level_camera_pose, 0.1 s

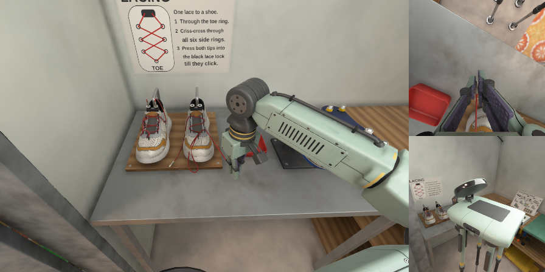R 93 437 341, 1 100 1, -87 1 -49, 4. Base. Head -17 41. Camera 516, 0 66 75, 100 0 0
R523609335501600501413501451004 B500500500 E500500

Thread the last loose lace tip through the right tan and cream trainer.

R527613325500600500411500454000
